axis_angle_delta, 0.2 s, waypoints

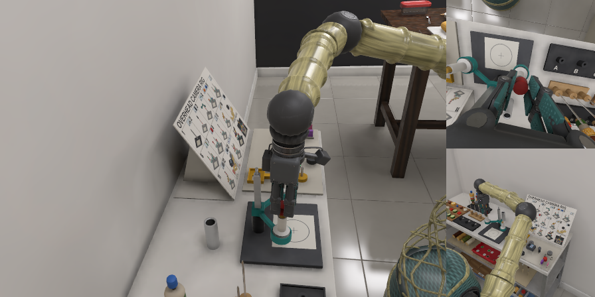R 704 344 965, 5 -2 -100, 15 99 -1, 26. Camera 706 971 1529, 16 -82 -55, -99 -14 -8

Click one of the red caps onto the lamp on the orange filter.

position: 0.1 -0.1 -0.4; rotation: 0.95 0.12 0.29 1.7; gripper: 1.5
